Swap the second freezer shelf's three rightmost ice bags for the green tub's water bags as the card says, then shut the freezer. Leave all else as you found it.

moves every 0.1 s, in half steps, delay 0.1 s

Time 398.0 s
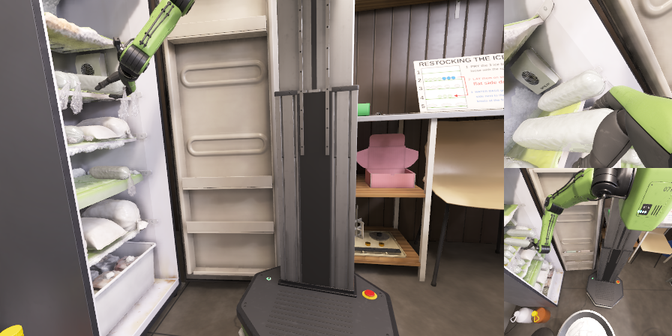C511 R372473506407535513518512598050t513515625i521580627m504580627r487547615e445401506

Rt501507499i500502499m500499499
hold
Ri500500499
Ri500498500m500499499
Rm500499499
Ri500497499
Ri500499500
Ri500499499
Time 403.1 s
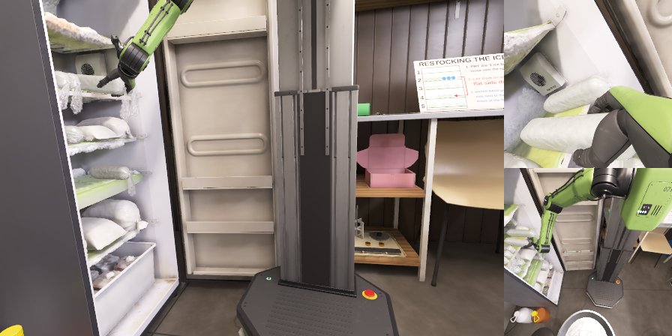C511 R371470506408536514516504599043t516520625i521578625m504578625r485565621e444399506

R502494499
hold
hold
hold
Rt499501500i500495500m500495500r502502501
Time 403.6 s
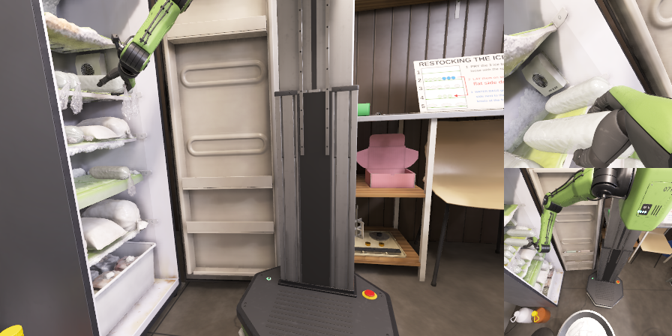C511 R371469506408536513516504599043t516520625i521578625m504578625r485565621e444398506

hold
Ri499500500m500495500
Ri500501500m500495500
Rt501514497i500493499m500497499r500503500
Rt503528493i500484497m500494498r500502500
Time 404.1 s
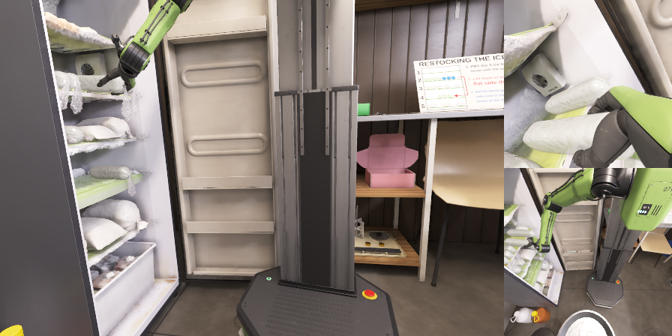C511 R372469506408536513516504599040t515519625i521576625m504574626r487568622e444398506

Rt504539486i499478494m500490496
Rt504536487r501497499
R500500500t505536487i499477494m500487496r501495499
hold
Rm501487496
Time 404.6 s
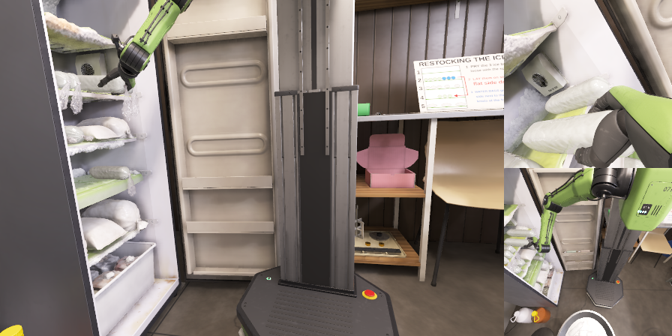C511 R371469506408536513516504599037t515523624i520576625m503574625r488568621e444398506

hold
Ri500477494r500499500
hold
hold
hold
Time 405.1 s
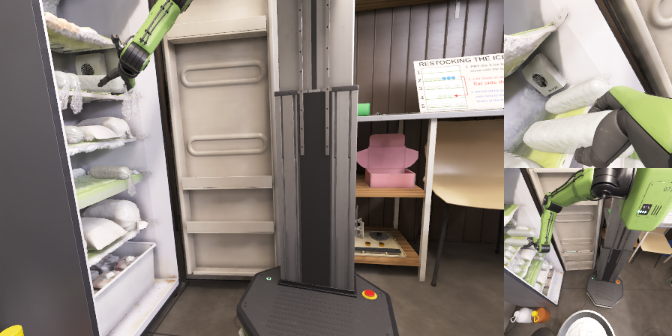C511 R371469506408536513516504599037t515522624i521575625m504574625r487568622e444398506

R512496497502500501500
R524490495504502501500
R529486494505502503500
R531484493505502503500
R531478491505500503500
R529474492507500502500
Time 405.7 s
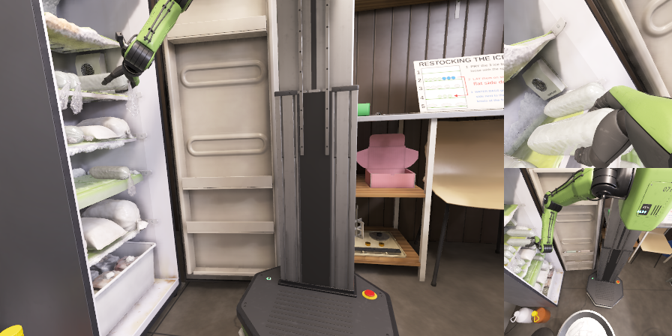C511 R378467505408535515517500599037t515522624i521575625m504574625r487567622e444396508

R528470490507498504500r500501500
R527470492507498504500
R517478495
R508488498502500501500m500488497r500498499
hold
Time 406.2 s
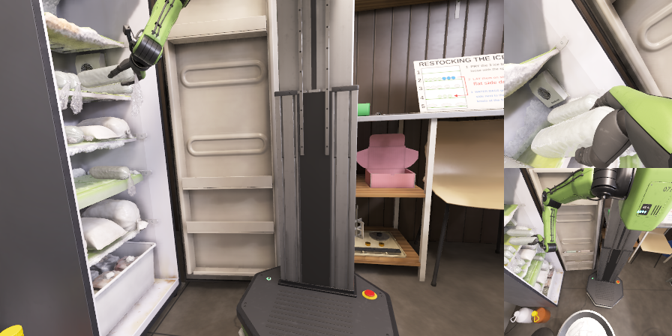C511 R383462503407533516515496599037t514522624i521575625m504574625r487568622e443393509

R500496500
R500496500501500502500r500497500
hold
R502494499r500499500
Rr500503500
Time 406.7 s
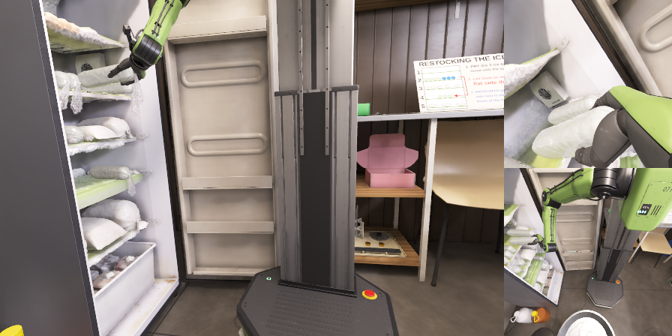C511 R383462503407533516515496599037t514522624i520575625m503574625r487566621e443393509

R502494499
Rr501500500
Rr501496499
hold
R502490499503500503500
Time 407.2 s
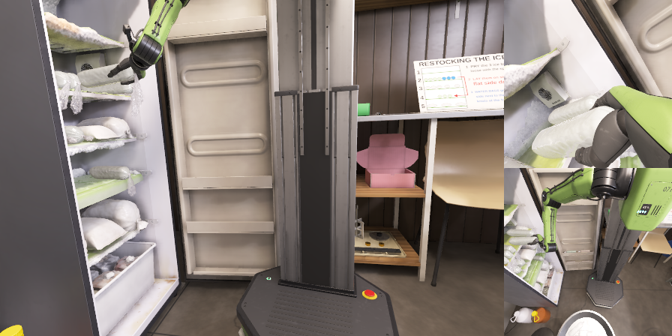C511 R383462503407533516515495599037t514522624i520575625m503574625r488567621e443393509

R504482499507500504500r500499500
R504474499510500505500
R504472499510500505500
R503472497510500505500
R503472497512500505500
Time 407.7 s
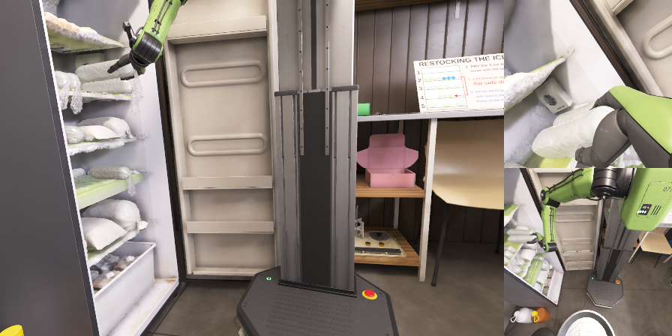C511 R383456503406529519516488598037t514522624i520575625m503574625r488567621e442391509

R503478497509500504500
R504486499505500503500
hold
hold
hold
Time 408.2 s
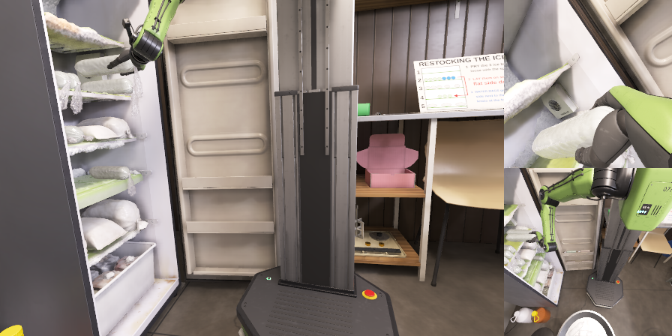C511 R384454503406528519516485598037t514522624i520575625m503574625r488567621e441390508

R524500491498504501500
R548504480494506500500
R563506473490508501500
R564504475486506502500
R562506478480502504500t507536486
